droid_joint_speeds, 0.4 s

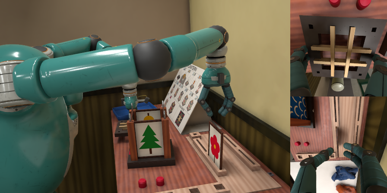R joints 100 44 -74 62 95 -93 45, 597 -168 200, 0 1 -100, 100 -10 0, 24, tips 0 -21 145, 12 20 147, -12 20 147. L joints 92 69 -97 120 -97 66 -34, 389 222 45, 1 3 -100, -27 -96 -3, 126, tips 0 88 137, 12 -80 143, -12 -80 143. Torso joints 470. Base. Camera 193 -922 506, 22 94 -27, 97 -25 -9

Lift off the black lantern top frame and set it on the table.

[0.00, 0.00, 0.00, 0.00, 0.00, 0.00, 0.00, 0.81, 0.000, 0.000, 0.000, 0.000, 0.000, 0.000, 0.000, 0.000, 0.000, -0.13, -0.09, -0.04, -0.09, -0.14, -0.08, 0.03, 0.00, 0.000, 0.022, -0.010, 0.000, -0.018, -0.006, 0.000, -0.021, -0.007, 0.000, 0.000, 0.000, 0.000]
